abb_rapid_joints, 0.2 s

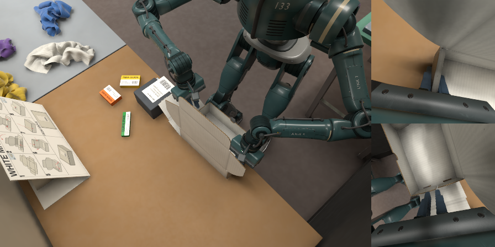R joints 80 28 -82 100 86 -82 -7, 449 -37 110, 0 23 -97, 97 -22 -5, 13. L joints 54 48 -68 106 45 -73 51, 520 208 21, 45 -4 -89, -9 -100 0, 10. Torso joints 361. Base. Camera 856 346 1001, -33 -35 -88, -65 76 -7
T_ROB_R: MoveAbsJ [79.9,28.5,-81.7,99.5,86.2,-82.2,-6.9], vmax, fine, tool0;
T_ROB_R: g_MoveTo 12.5;
T_ROB_L: MoveAbsJ [53.9,48.0,-68.4,106.2,44.8,-72.8,51.3], vmax, fine, tool0;
T_ROB_L: g_MoveTo 10.0;
Set_torso [361.4];
Set_base [0.0,0.0,0.0];

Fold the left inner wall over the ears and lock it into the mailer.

T_ROB_R: MoveAbsJ [79.5,34.4,-77.1,102.5,91.2,-82.0,3.5], vmax, fine, tool0;
T_ROB_R: g_MoveTo 22.5;
T_ROB_L: MoveAbsJ [53.1,48.2,-68.6,106.9,42.5,-72.1,52.8], vmax, fine, tool0;
T_ROB_L: g_MoveTo 7.7;
Set_base [0.0,0.2,0.0];
